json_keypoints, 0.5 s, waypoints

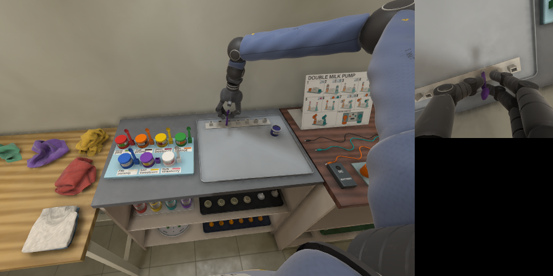R 847 -335 94, 8 3 -100, 51 86 6, 4, tips 0 -11 175, 15 21 177, -15 10 175. Base. Head -15 46. Camera 136 -28 720, 67 -18 -72, -26 -97 0
{"arm": {"points": [837.7, -337.8, 213.8, 841.0, -344.8, 93.5, 853.2, -324.3, 95.0], "thumb": [0.0, -10.9, 174.6], "index": [15.2, 20.7, 177.5], "middle": [-15.2, 10.3, 174.6]}, "base": [0.0, 0.0, 0.000], "head": [-0.265, 0.803]}

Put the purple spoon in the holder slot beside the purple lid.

{"arm": {"points": [837.6, -337.5, 233.6, 841.7, -342.9, 113.4, 852.0, -325.2, 114.7], "thumb": [0.0, -8.4, 174.0], "index": [15.2, 21.0, 177.5], "middle": [-15.2, 6.4, 173.6]}}
